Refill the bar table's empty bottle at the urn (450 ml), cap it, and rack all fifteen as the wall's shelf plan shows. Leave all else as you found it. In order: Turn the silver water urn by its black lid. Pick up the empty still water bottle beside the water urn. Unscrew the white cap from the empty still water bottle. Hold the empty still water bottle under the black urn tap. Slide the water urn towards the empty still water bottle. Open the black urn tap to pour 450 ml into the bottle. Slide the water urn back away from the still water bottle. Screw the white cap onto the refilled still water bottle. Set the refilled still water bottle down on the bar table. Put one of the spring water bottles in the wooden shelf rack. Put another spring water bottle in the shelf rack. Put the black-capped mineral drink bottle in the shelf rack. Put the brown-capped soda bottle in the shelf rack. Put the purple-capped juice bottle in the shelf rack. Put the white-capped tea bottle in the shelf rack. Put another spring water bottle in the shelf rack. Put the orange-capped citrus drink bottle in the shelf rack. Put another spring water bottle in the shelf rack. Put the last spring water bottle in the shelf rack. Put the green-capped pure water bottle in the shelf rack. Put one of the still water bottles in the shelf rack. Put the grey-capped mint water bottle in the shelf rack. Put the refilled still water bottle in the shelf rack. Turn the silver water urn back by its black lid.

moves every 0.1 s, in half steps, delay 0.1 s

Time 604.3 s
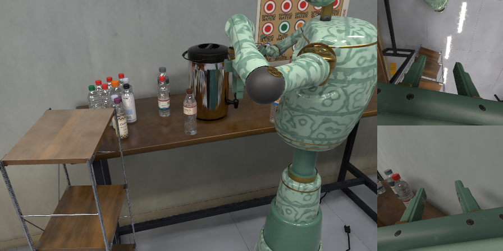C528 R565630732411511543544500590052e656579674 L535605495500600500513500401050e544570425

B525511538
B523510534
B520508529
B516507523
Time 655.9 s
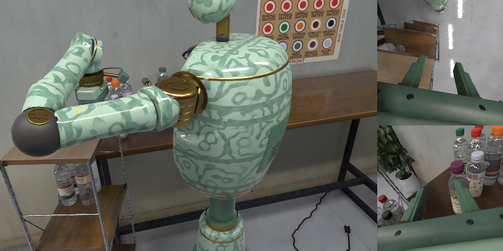C528 R420641580416527547549500587053e530627585 L432605446500600499493499400050e427570378

R489486532503518504500
R496494511
hold
hold
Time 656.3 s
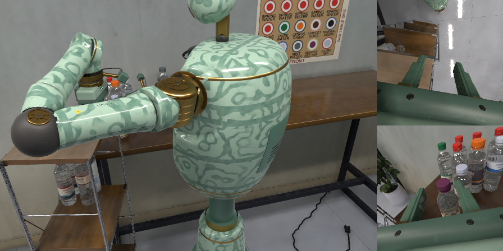C528 R418639586421524556558500581053e528628584 L432605446500600500493500400050e427570378

R490510512
R478522524500500500497
R467528532
R463528534
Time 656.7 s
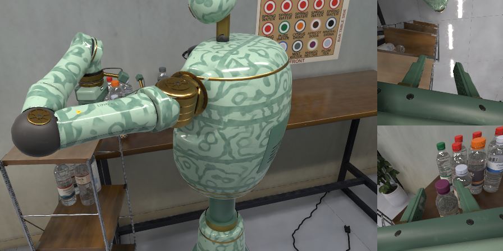C528 R414642590421524557558500581050e525627583 L432605446500600500493500400050e427570378

R464520530
R473512521
R486504512
hold
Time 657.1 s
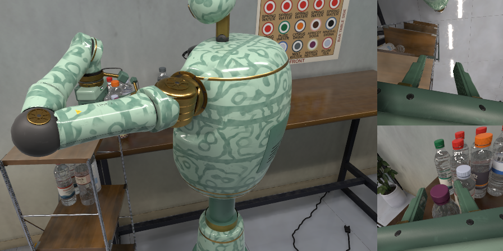C528 R408646595421524557558500581050e521626582 L432605446500600499493499400050e427570378

hold
R502500500500500500470
hold
hold
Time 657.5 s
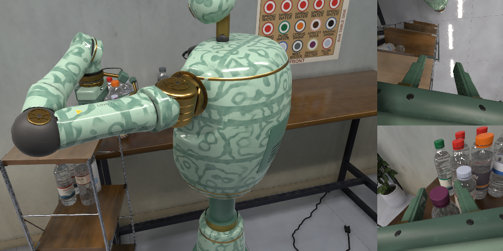C528 R407646596421524557558500581035e521625582 L432605446500600500493500400050e427570378

hold
hold
hold
R508486487500496500500
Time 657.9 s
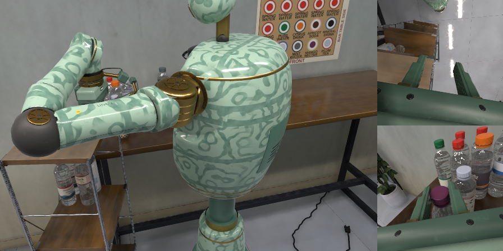C528 R407646596421524557558500581029e521625582 L432605446500600500493500400050e427570378

R517474469500490500500
R535474440500482500500
R550484413500472502500
R560492395498464502500
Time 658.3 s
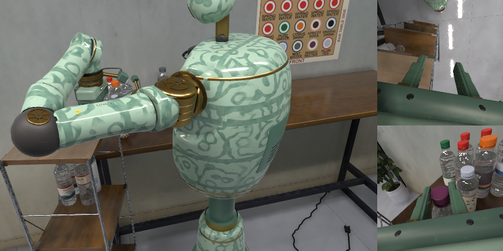C528 R411643589418525551552500585029e525625585 L432605447500600499493499400050e427570378

R561496391500460500500e555492525
R558504387500458500500e548490522
R554512388500458502500e543496513
R547526391500464502500e531508501
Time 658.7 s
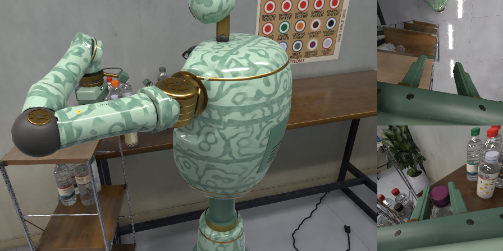C528 R424643566407525526527500596029e537625589 L432605446500600500493500400050e427570378

R536542397500470500500
R519560406500480500500
R506576412500488500500
R498582413500492500500
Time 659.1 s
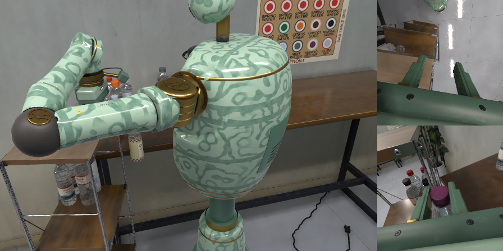C528 R431654542403524505505500600029e539632583 L433605446500600500493500400050e427570378

R494582416
R490576416500496500500
R485564421
R485548436
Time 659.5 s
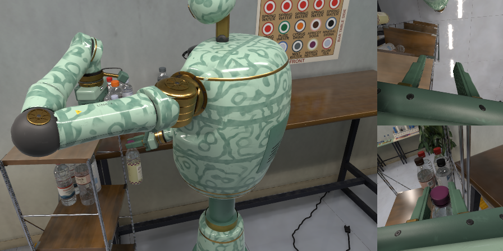C528 R429671525403524502502500600029e534643569 L432605446500600499493499400050e427570378

R488534453
R494516477
hold
R502498502
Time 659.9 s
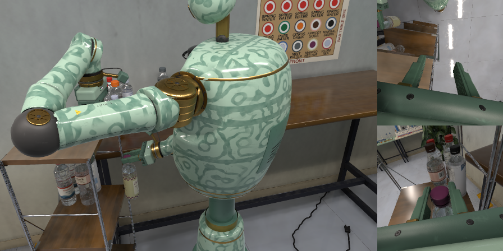C528 R427678516403525502502500600029e532646562 L432605446500600500493500400050e427570378

hold
hold
R475498498
R449498496
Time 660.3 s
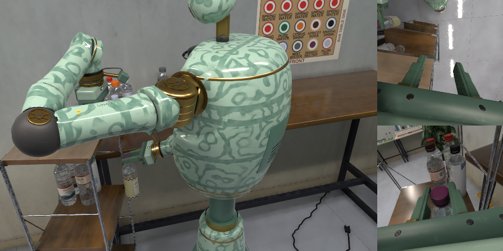C528 R427678517403525502502500600029e530645562 L432605446500600500493500400050e427570378

R424498492
R413500490
R419500489
R434500491
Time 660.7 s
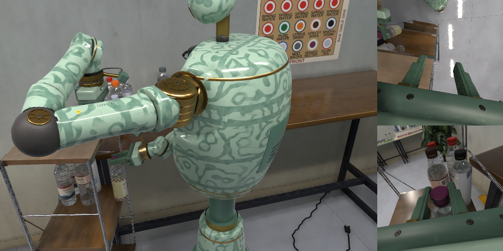C528 R410678515403524502502500600029e517643554 L432605446500600499493499400050e427570378

R461508494
R486514498
R500512500
hold
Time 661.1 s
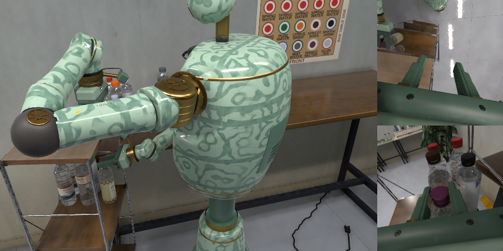C528 R402680514403525502502500600029e513642550 L432605446500600500493499400050e427570378

hold
hold
R500504500500500500515
hold
